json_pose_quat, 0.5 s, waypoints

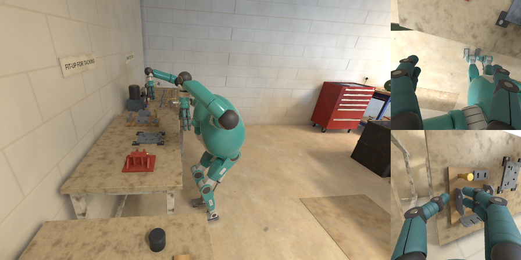R 426 -409 168, -7 43 -90, 15 90 42, 22, tips 0 -20 145, 12 19 147, -12 19 147. L 335 307 225, 0 0 -100, 0 -100 0, 126, tips 0 75 145, 12 -74 147, -12 -74 147. Base. Camera 577 1198 619, -30 -85 -43, -95 31 5
{"right": {"position": [0.426, -0.409, 0.168], "rotation": [0.050, -0.066, -0.972, -0.219], "gripper": 0.022, "thumb": [0.000, -0.020, 0.145], "index": [0.012, 0.019, 0.147], "middle": [-0.012, 0.019, 0.147]}, "left": {"position": [0.335, 0.307, 0.225], "rotation": [0.000, 1.000, 0.000, 0.001], "gripper": 0.126, "thumb": [0.000, 0.075, 0.145], "index": [0.012, -0.074, 0.147], "middle": [-0.012, -0.074, 0.147]}, "base": [0.000, 0.000, 0.000]}

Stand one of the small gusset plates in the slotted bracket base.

{"right": {"position": [0.534, -0.292, 0.156], "rotation": [0.131, -0.079, -0.978, -0.145], "thumb": [0.000, -0.021, 0.146]}, "left": {"position": [0.335, 0.307, 0.224], "rotation": [0.000, 1.000, 0.000, 0.000]}}
